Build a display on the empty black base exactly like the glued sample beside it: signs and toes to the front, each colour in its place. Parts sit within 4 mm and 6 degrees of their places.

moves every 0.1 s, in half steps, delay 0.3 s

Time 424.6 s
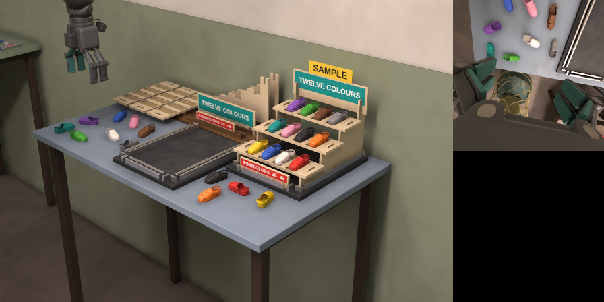C525 R401644684500600501564500423112e363500610

hold
B505500500
B518500500
B532500500
B543500500
B546500499
B541500499
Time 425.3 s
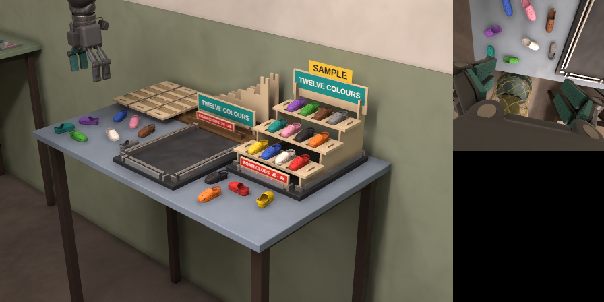C525 R404644687501600501564500423112e366499612

B530500500
hold
hold
hold
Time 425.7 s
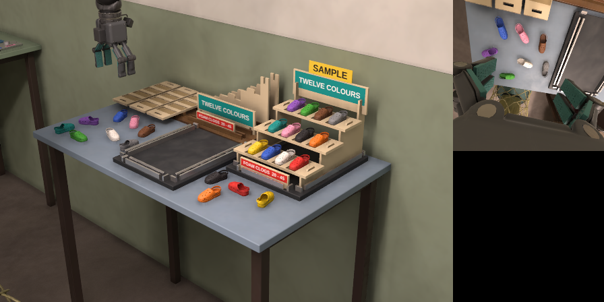C525 R419645699500600500564500423112e380500624

hold
hold
hold
hold
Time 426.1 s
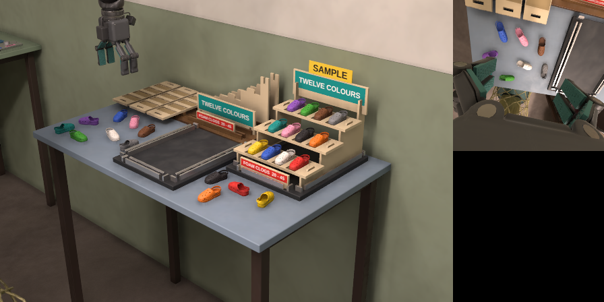C525 R420644700500600501564500423112e382500626

R510492500500498500500
R524490503500492500500
R540496504500480500500
R552506504500468500486
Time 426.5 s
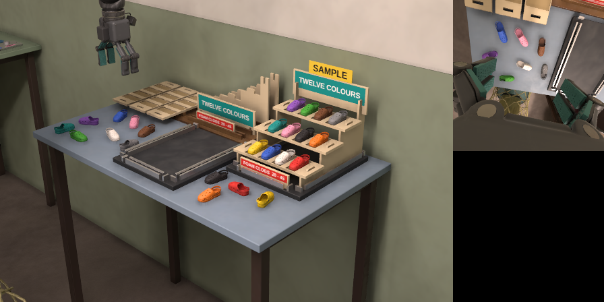C525 R420644700500600501564500423112e382500626

R556512504500462500500
R556518504500462500468
R556520506500462500500
R554520506500460498477
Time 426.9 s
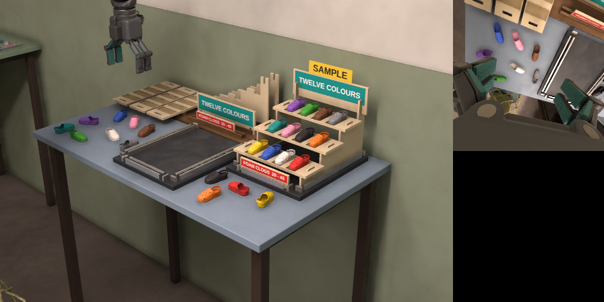C525 R429644701500600501577500436110e390502624

R554520506500460498500
R552520504500462500472
R552522504500462500500
R552524504502460498479
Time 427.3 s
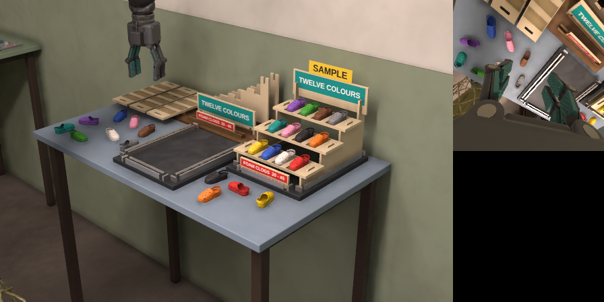C525 R442648702500600500592500461060e404508622

R552524504502460498500
R552524504500462500493
R552524506500462500500
R552524506500462500500
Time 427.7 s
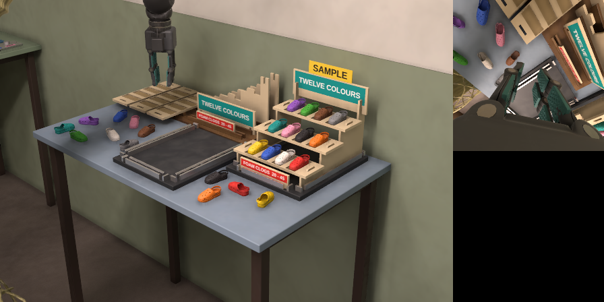C525 R453653703500600501600500490026e417516619

R552524504500462498500
R552526504502460498500
R550526506502460500500
R550526504500462500500e547550486
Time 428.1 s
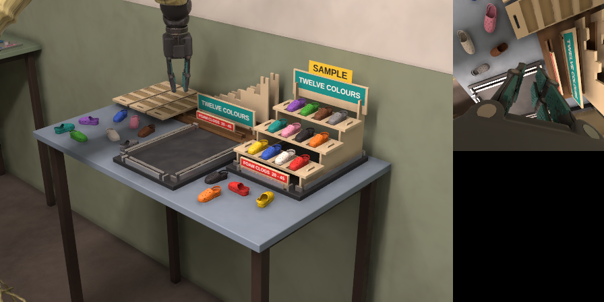C525 R465658704500600500598500519022e428525617

R550528504500460498500
R548530506502460498500
R548532506500462500500
R546536504500464500500
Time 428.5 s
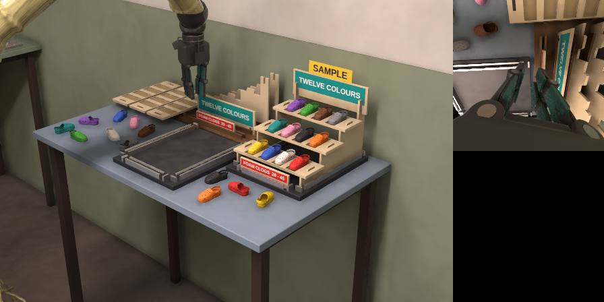C525 R474663705500600500590500543022e439535614

R540544504500476498500
R530548503502488498500
R514534503
R504516500500498500500
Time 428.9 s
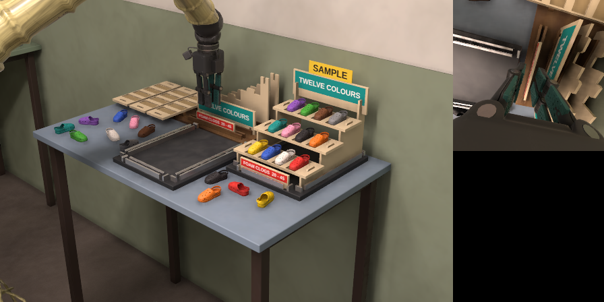C525 R486672706500600500572500569022e447547613

R498504500
hold
hold
hold
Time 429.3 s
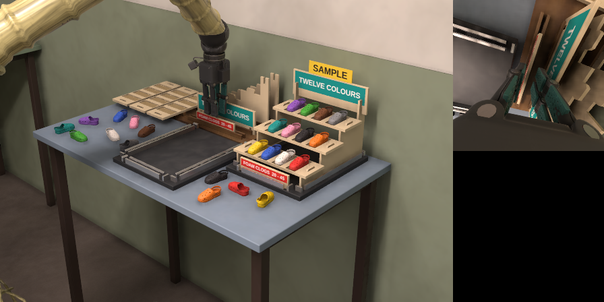C525 R489678706500600501570500572022e449553615

hold
hold
hold
R500498502
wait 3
R500508498
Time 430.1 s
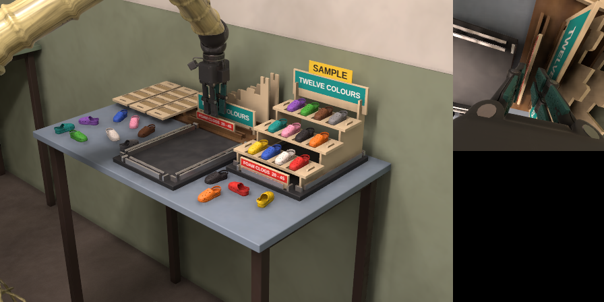C525 R489678706500600501570500572022e449553615

R502516496
R502528498
R502532500
R498526500
R498514500
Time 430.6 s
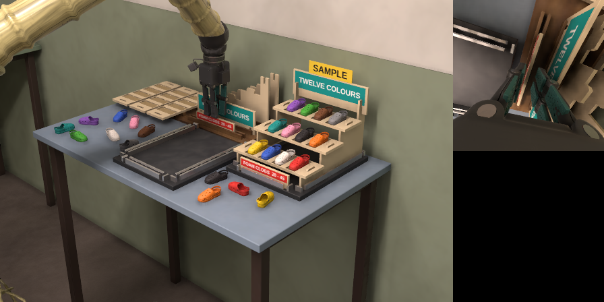C525 R489680706500600500570500572022e450553615

hold
R500500500
R500500500500502500478
hold
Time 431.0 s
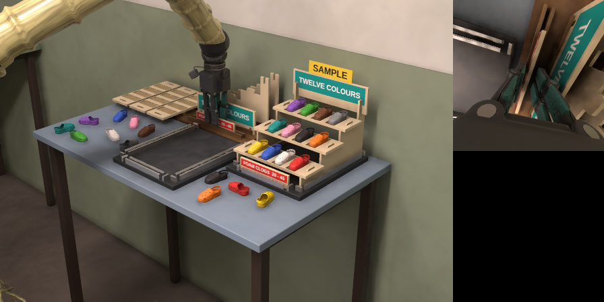C525 R489685706500600500570500572022e451556617

hold
hold
hold
hold
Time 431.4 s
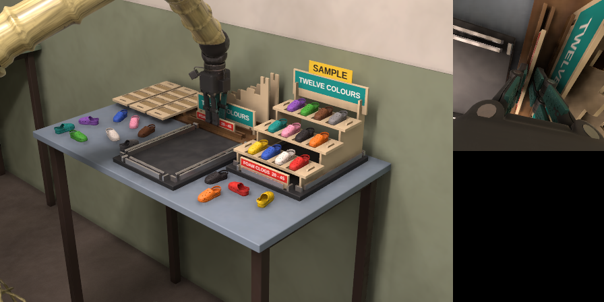C525 R489685706500600500570500571016e451556617

hold
R500486500
R500472498
R494458494e497478478
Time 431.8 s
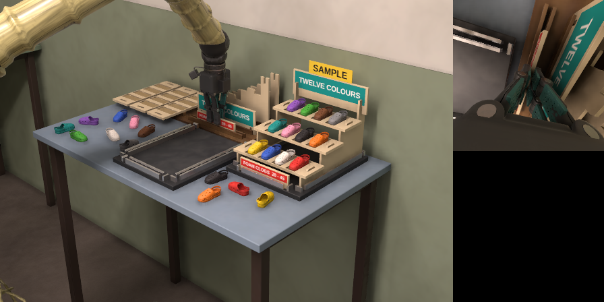C525 R489685706500600500570500571005e451556617

R487452483
R472456459
R455464432500498500500
R443472416
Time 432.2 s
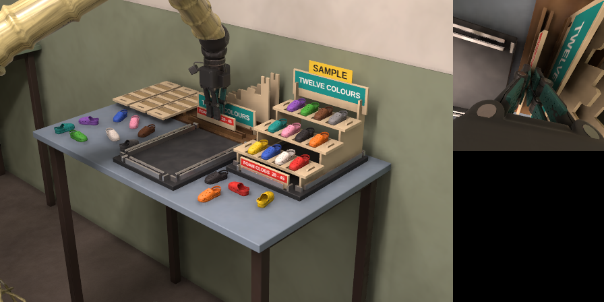C525 R489680705500600501570500571005e450553614

R440478410
R440486410e483452429
R439488412
R440490410
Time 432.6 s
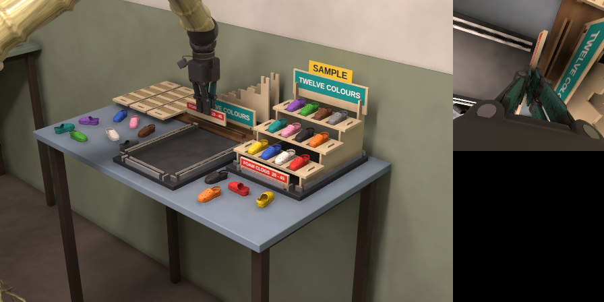C525 R481672692501600501570498572005e447541603

R440490410
R440492410
R440492408e473466435
R440496408e473468435
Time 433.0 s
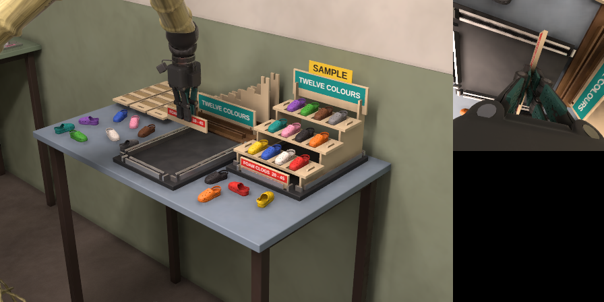C525 R468670673501600502570498572005e442530588

R440500408e470470441
R440506410e470472449
R443512418e474476461
R458528442e488490492
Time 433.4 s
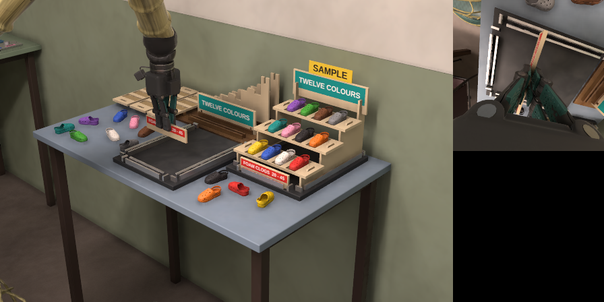C525 R456668656501600502570498572005e435522574

R477538469
R492532488
R498516498498498500500
hold
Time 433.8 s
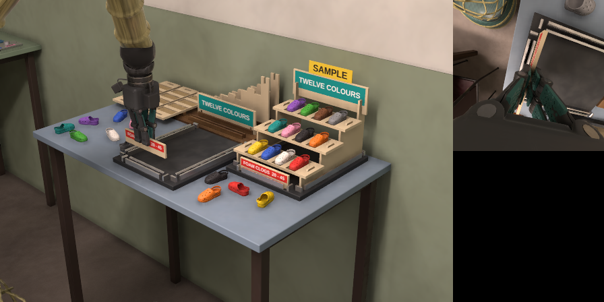C525 R444670638500600502570499572005e430517566

R500500500
hold
hold
hold
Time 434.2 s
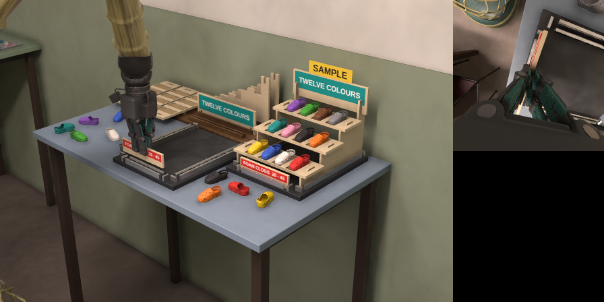C525 R442676635500600500569500572005e431518570

hold
hold
R500506500
R500510502500502500500
R500512502
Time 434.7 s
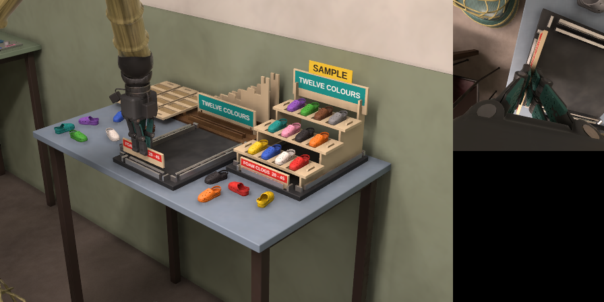C525 R442676635500600500569500572005e431518569

R500512502
R500512500
R500512500
R500512500
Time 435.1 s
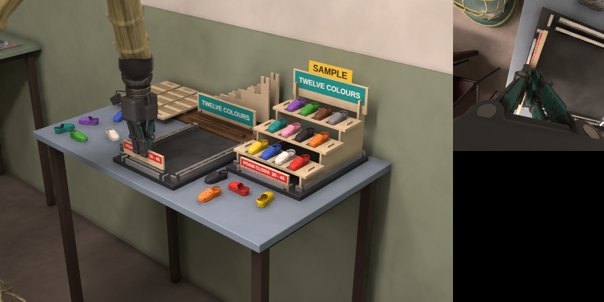C525 R442678635500600500570500572005e432519572

R500510502
R500510502
R498512500
R498514500
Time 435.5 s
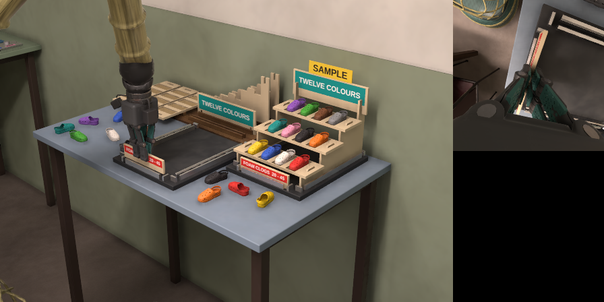C525 R442681635500600500570500572005e433520574

R500512500
hold
hold
R498500500500500500516
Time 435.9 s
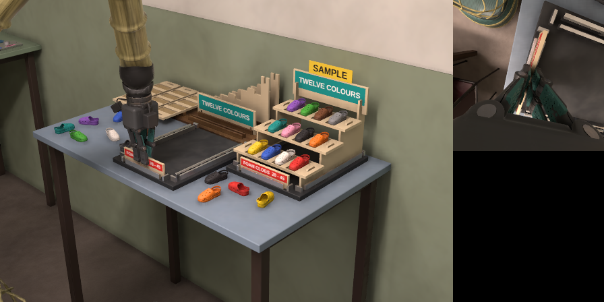C525 R442683635500600500570500572005e434521577

hold
hold
hold
R500500502
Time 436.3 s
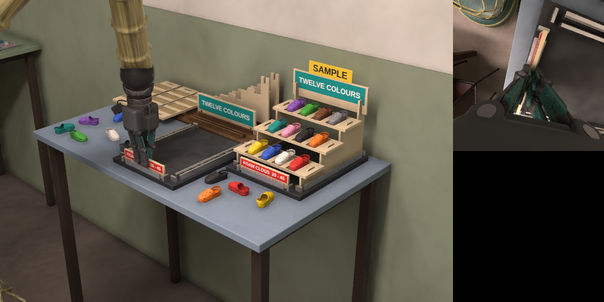C525 R443684635500600500570500572005e434521578

hold
hold
hold
R500486500
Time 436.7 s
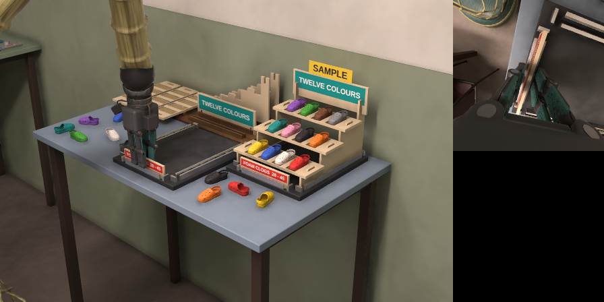C525 R442684635500600500570500572022e434521578

R502470502
R515452519
R534444539e500502460
R556450560e513514476
R567460573500500500503e522522501
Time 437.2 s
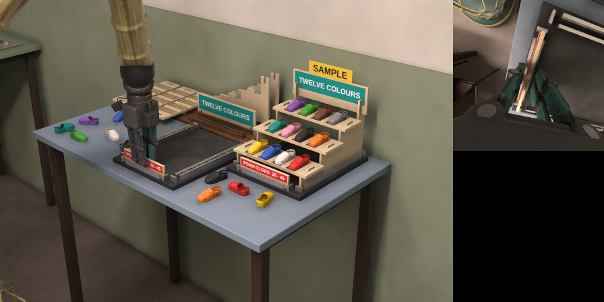C525 R443682636500600500570500572022e433520575

R571466579e525524517
R571468581500500500503
R571470579
R573472579
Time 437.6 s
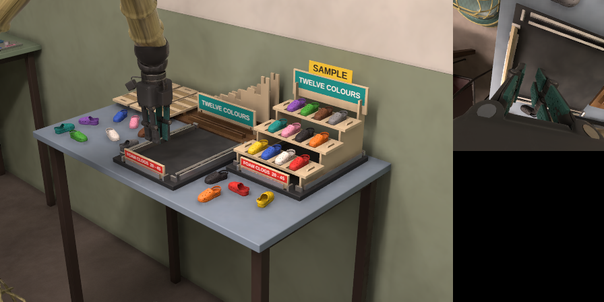C525 R453671647500600500570500572023e435522570

R573474581
R573474581e522530545
R571474581502500498500e522534547
R573476581
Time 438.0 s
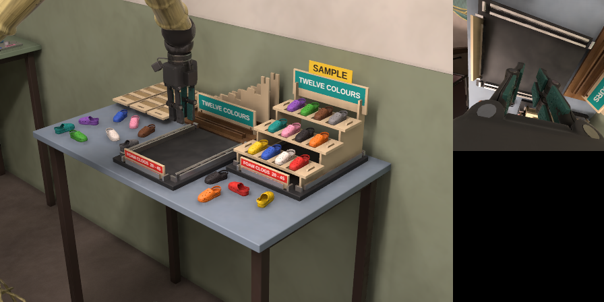C525 R469664664499600500570501572026e440528578

R573478581
R573478581
R573478581
R571482581
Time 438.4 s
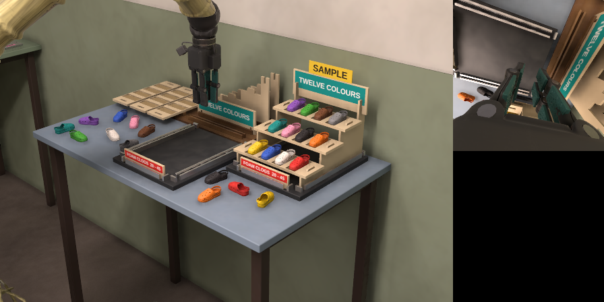C525 R485658681499600500570500572026e445535589

R573486581e515556573
R569494579
R556510560
R536524541
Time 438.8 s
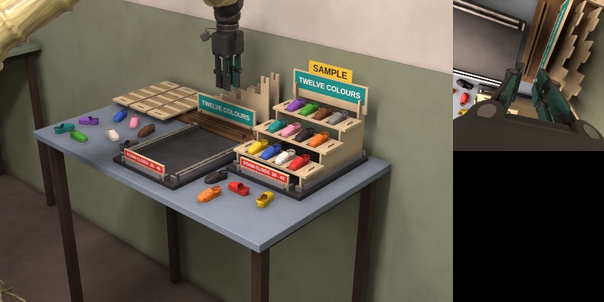C525 R501654698499600500570500571026e448544604

R517522521
R506514504
hold
hold
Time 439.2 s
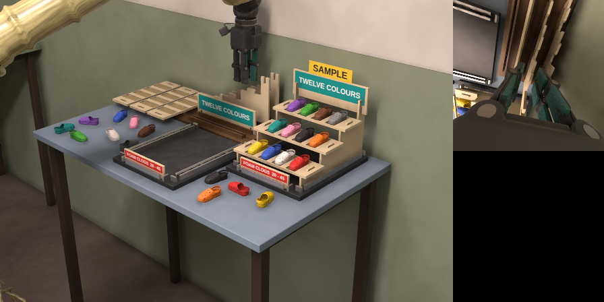C525 R513655712499600500570501571026e450556618

hold
hold
R498500500
hold
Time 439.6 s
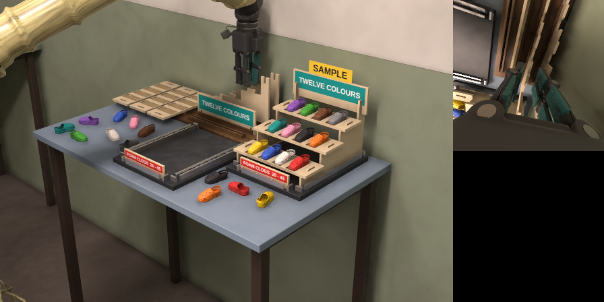C525 R514657712500600501570499571026e451557619

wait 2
R500508500
R502518500
R502532498
R500542498
R500544500
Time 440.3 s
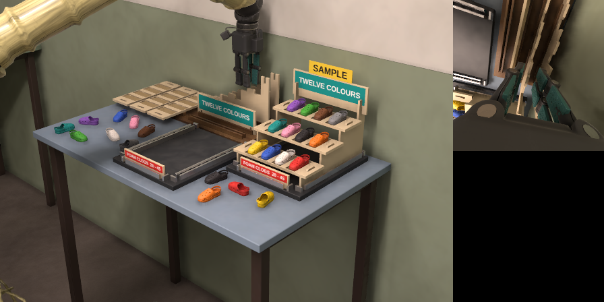C525 R514658712500600501570499571026e451558619

R500540500
R498530500
R498516500
hold
